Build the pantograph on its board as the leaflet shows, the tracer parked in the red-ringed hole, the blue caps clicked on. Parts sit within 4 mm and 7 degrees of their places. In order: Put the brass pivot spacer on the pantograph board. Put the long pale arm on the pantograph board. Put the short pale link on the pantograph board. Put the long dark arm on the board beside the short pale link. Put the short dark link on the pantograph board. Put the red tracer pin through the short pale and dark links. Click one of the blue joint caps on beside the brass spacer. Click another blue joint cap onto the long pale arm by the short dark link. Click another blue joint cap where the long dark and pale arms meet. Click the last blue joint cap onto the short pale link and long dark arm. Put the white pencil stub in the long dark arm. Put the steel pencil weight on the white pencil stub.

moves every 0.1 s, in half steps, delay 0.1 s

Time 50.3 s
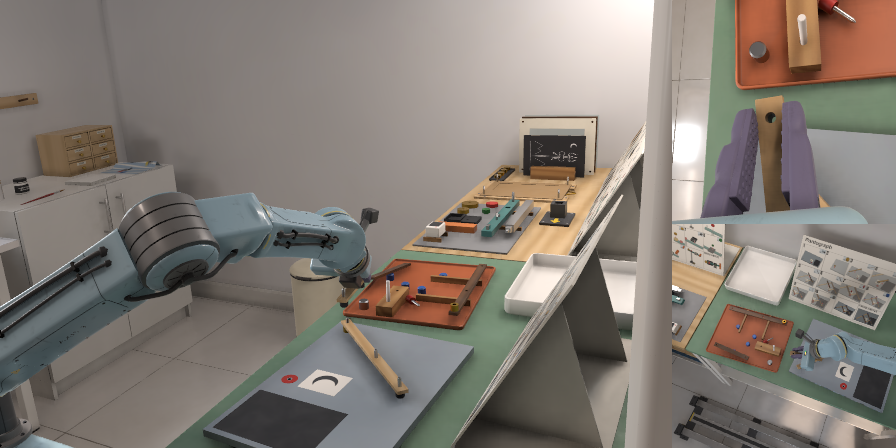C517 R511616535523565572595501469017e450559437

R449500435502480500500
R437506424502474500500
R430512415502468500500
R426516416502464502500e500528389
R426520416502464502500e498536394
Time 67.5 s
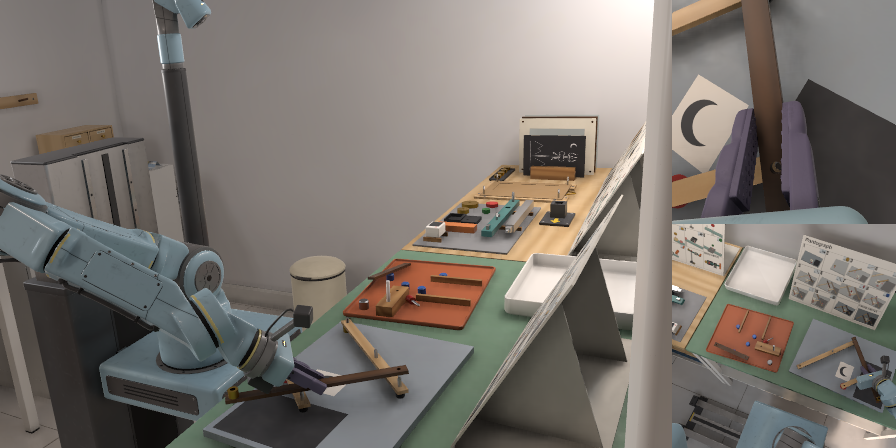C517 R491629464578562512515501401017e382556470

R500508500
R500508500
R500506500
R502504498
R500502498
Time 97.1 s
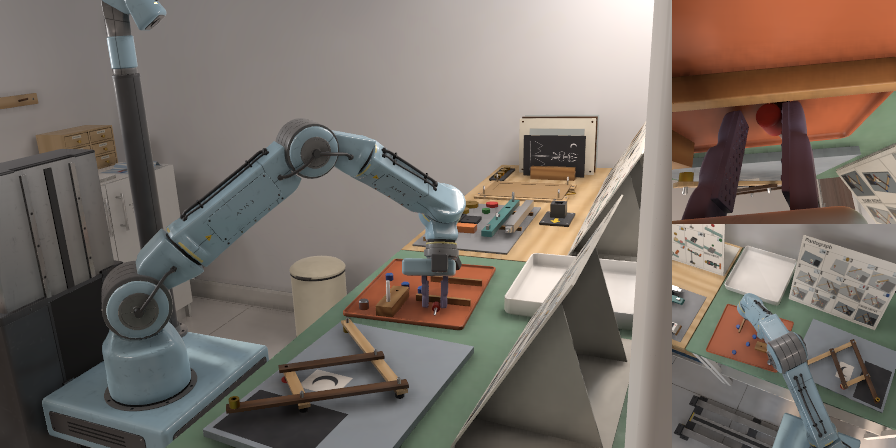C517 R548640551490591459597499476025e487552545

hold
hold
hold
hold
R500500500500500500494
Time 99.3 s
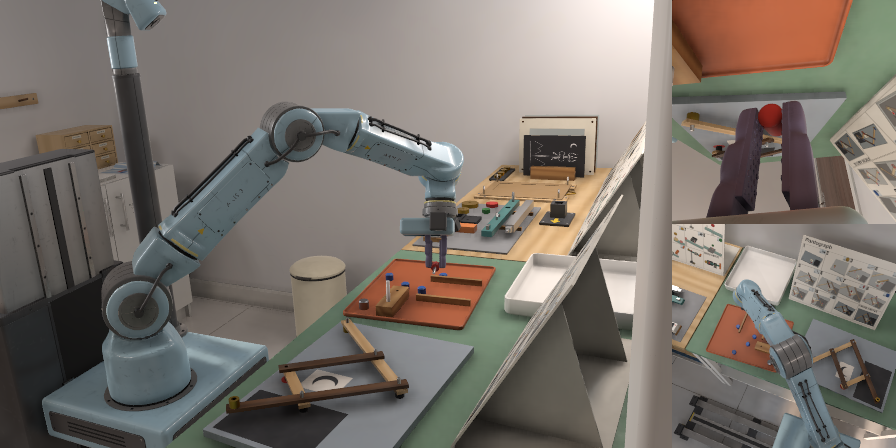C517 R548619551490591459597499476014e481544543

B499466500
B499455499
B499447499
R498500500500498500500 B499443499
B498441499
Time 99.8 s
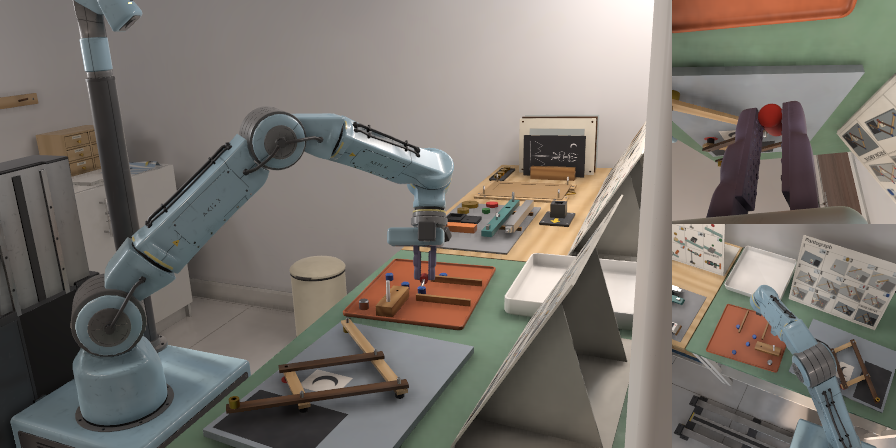C517 R539618534490591459597499476014e473544525

B499444499
B500452500
B499461500
B499473500
B500487500
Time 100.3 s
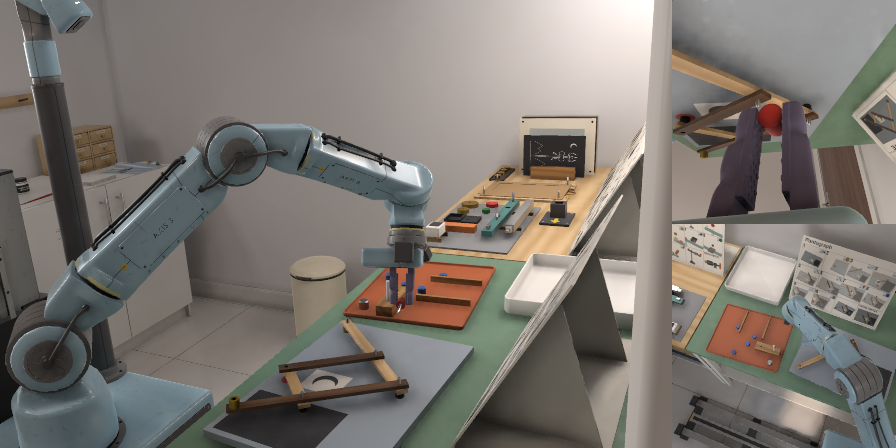C517 R526619508491591459597499476014e460544500

hold
hold
hold
hold
hold
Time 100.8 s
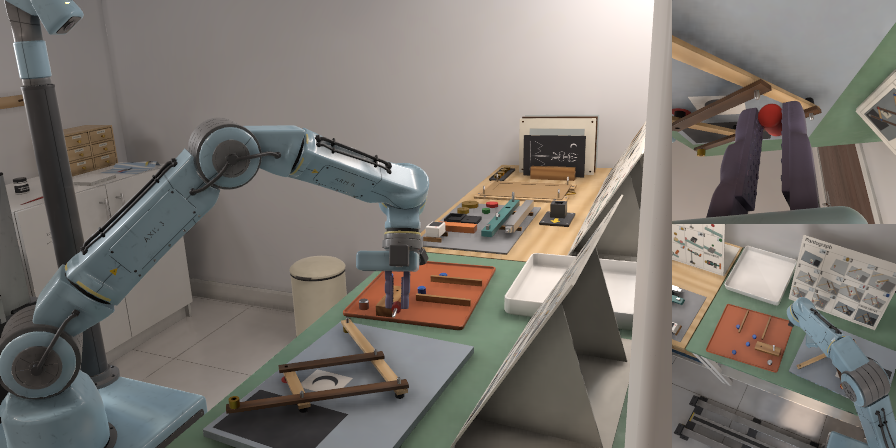C517 R525619506490591459597499476014e458544498

R489498493508500497500
R478494484518498496500
R467490475528496495500
R463492474532496495500
R459492474535496492500
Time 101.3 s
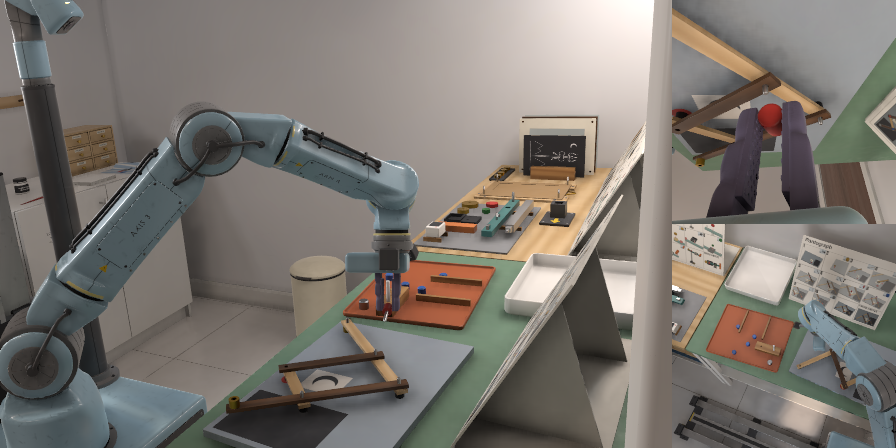C517 R519618502494596472598500478014e454537491

R461494474537496492500
R463496474538496494500
R463496476538496494500
R463498478536496494500
R465498478536496494500
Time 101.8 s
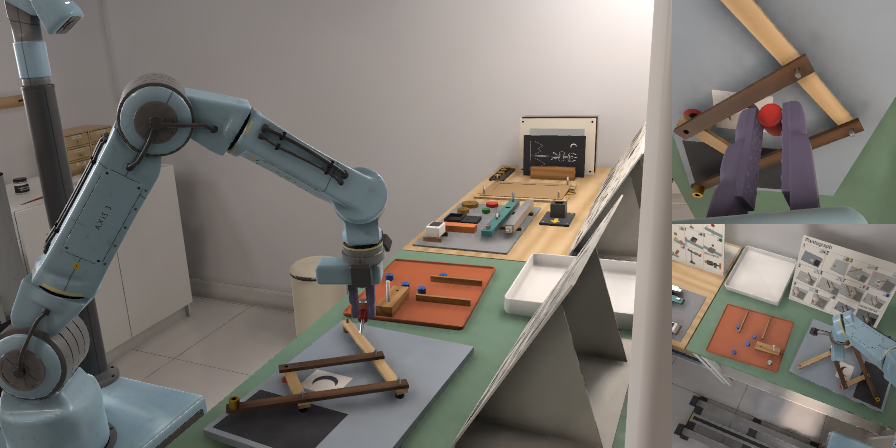C517 R509616495501600506598500481014e441525473

R467500477538496494500
R465498476538496494500
R465498476536496496500
R465500476536496496500e478500428
R465500478538494496500
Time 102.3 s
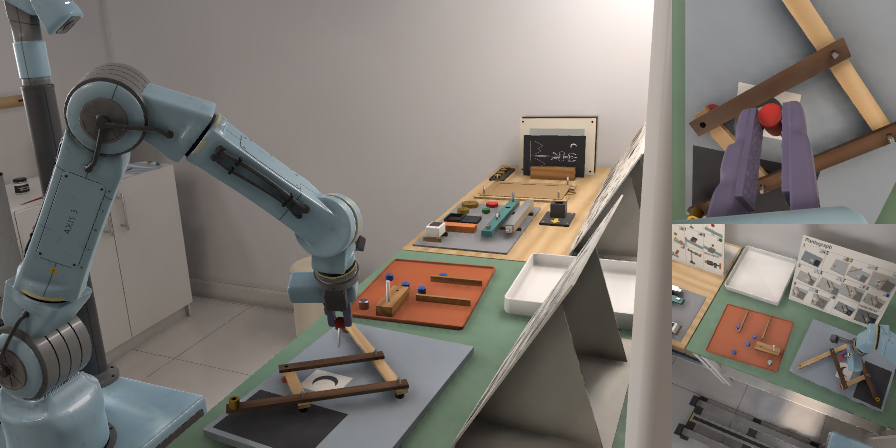C517 R499616489506592539599500485014e432520457

R465500476538494496500
R465498476538496496500
R465498476538496496500
R463500474538496496500
R463502472536496498500
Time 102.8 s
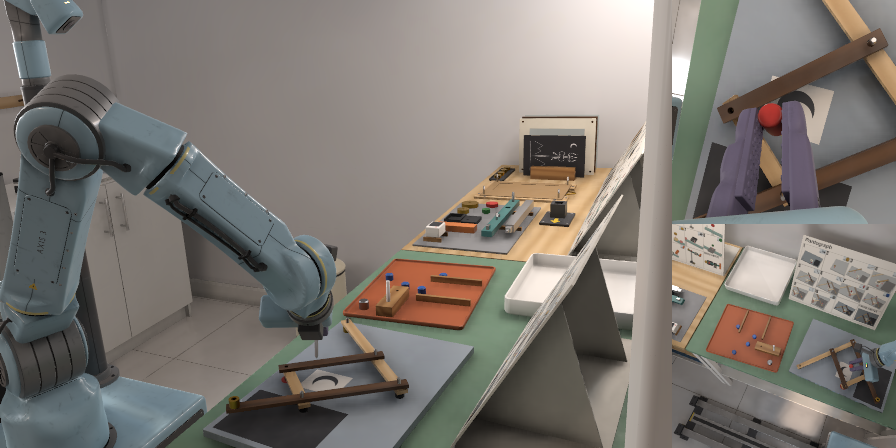C517 R490616482507572569599501489014e427523437

R460504470536496498500
R459506470536494496500
R463508472532496496500
R469508477526496499500
R478506484518498500500e489534451
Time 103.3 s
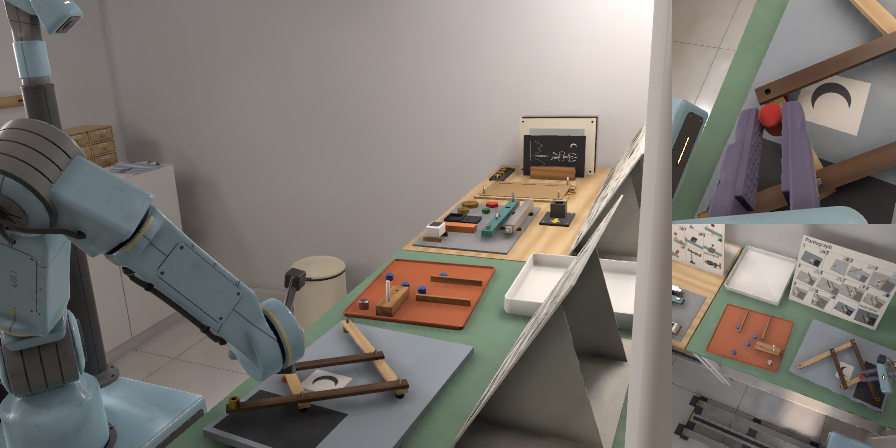C517 R479617475506547588600501493014e422533415

R487504489510498499500
R493502495
R498500498502500500500
hold
hold
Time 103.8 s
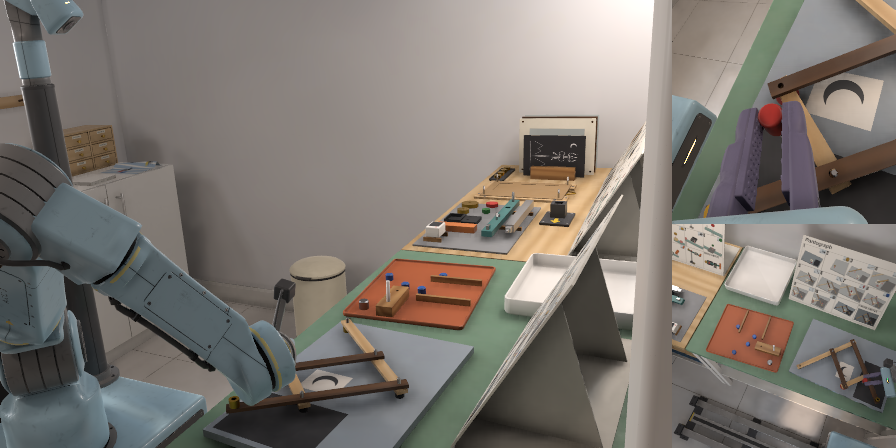C517 R476618473506540591600500494014e420538407

hold
hold
R500502518
R502504538
R502506550500500502500
R502506552
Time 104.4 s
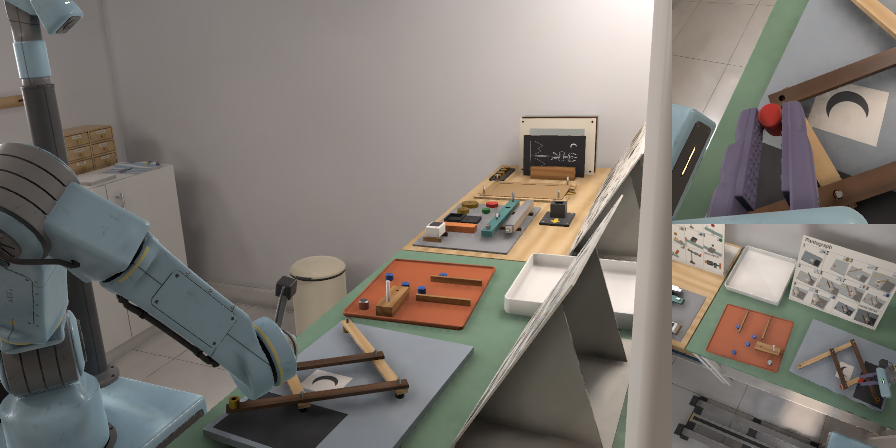C517 R477618478505540591600501494014e422538408

R502506550
R501508542
R501510524
R501512508
R500508500
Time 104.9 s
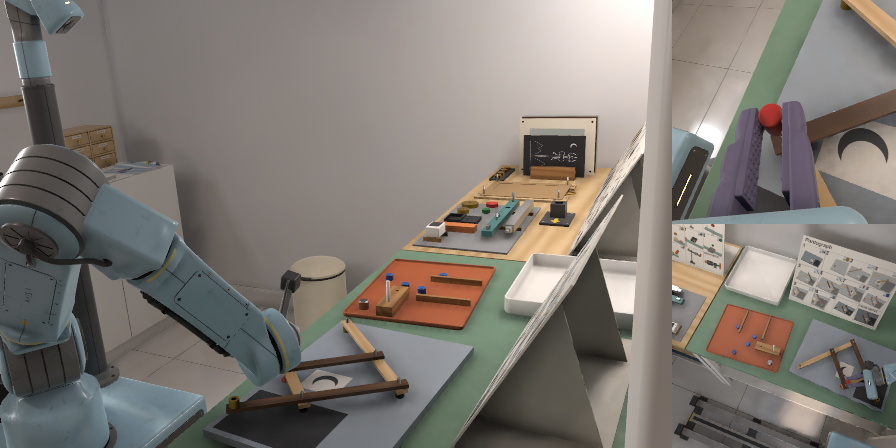C517 R477621488505540591600501494014e428539411

R500504500
hold
R500502500
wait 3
R500502500
R500506500
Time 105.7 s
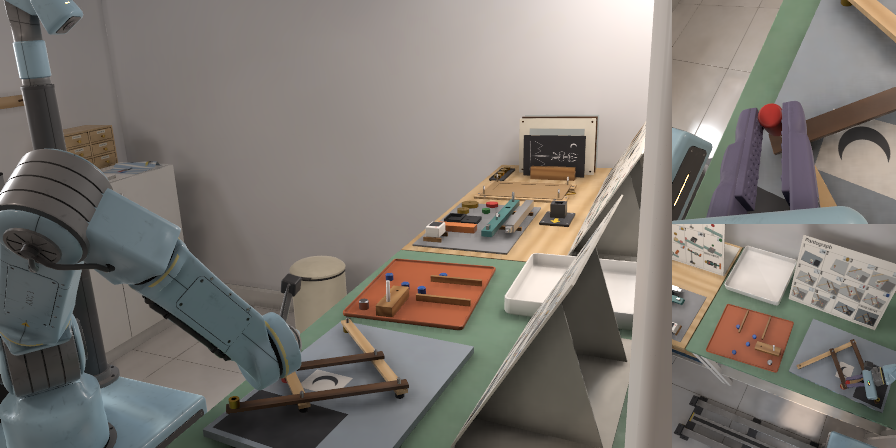C517 R477622488505540591600501494014e429540410

R500508500
R500510500
R502512502
R502512502
R502512500
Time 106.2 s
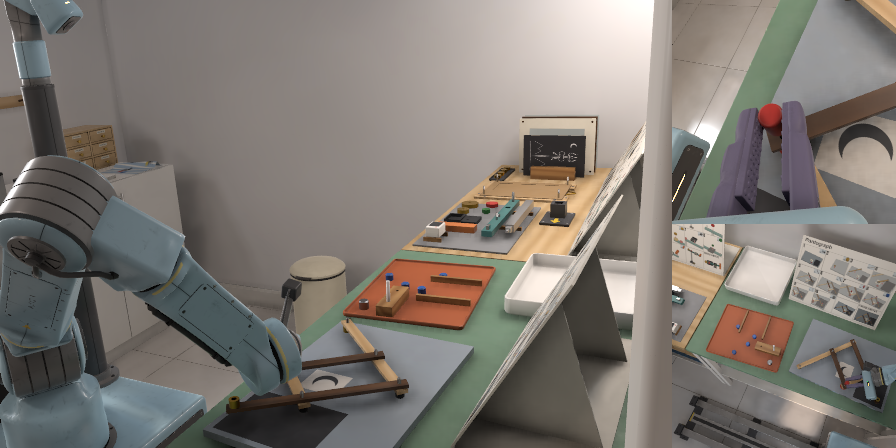C517 R477624489505540592600501494014e431542409

R500514500
R500514500
R500514500
R500514498498500500500
R500514500
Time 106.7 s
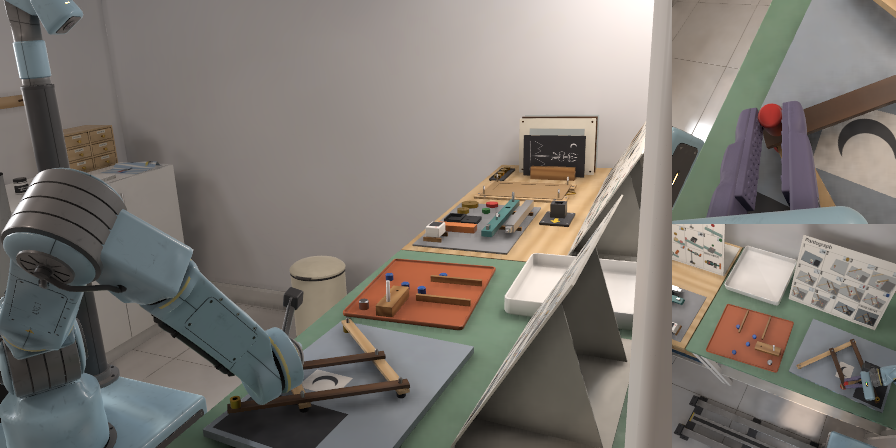C517 R477628489505540591600501494014e433545408

R500510500
Re499510490
hold
hold
R500500500500500500510
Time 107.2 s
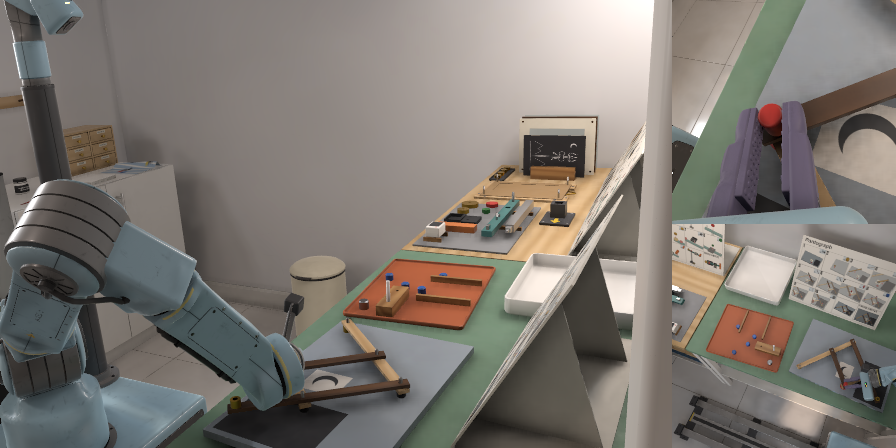C517 R477630489505541591600501494014e434548406

hold
hold
hold
hold
hold
R501476494
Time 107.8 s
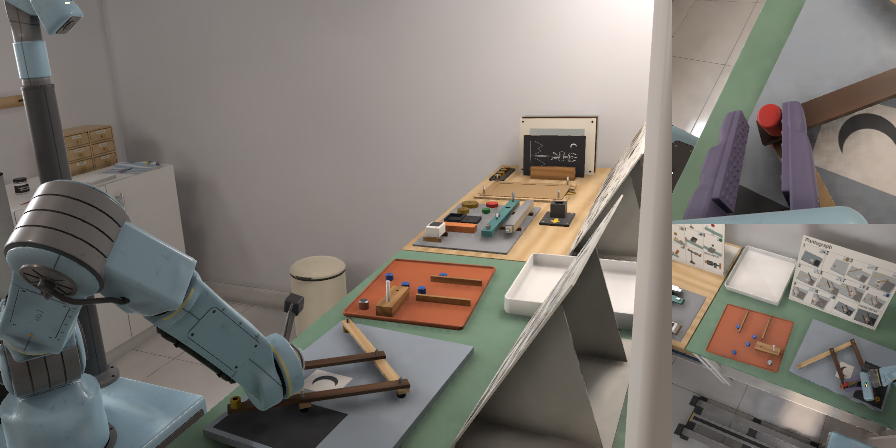C517 R477630489505541591600501494025e434548406

R505452493500502500500
R520442518496510500500
R539442548494520501500
R552450571492528501500
R554464574492532501500
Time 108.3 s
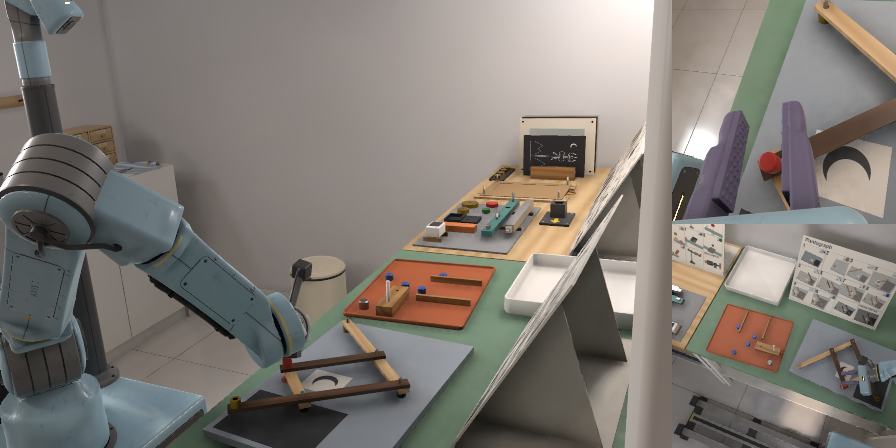C517 R483617495514544589599501483025e430537415

R547478565492530503500e516484538
R538488554492528503500e520500518
R535494546494526503500e524506513
R531500543494522503500e522496534
R529502541494520503500e517476565
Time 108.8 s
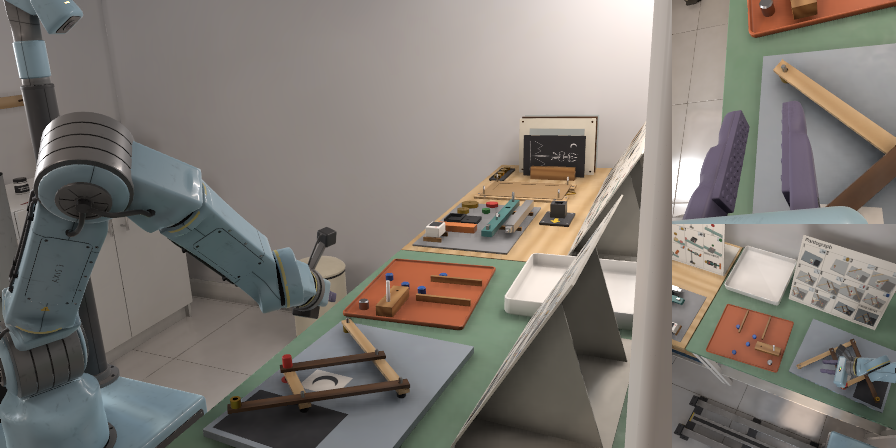C517 R495613510535550579591502459025e434533425

R528502539494520503500
R530500539494522503503
R533502541494524503500e505470598
R533504545494526505500e505476598
R533504545494526505500
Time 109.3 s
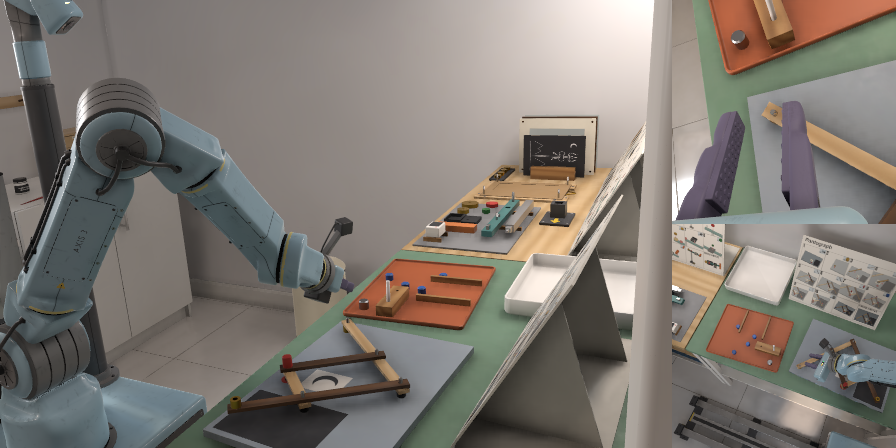C517 R503613522548556568581502441028e437526446

R531504545494524505500
R533504543494524505500
R531506541494524505500
R524504538494520505500
R524504532496518504500
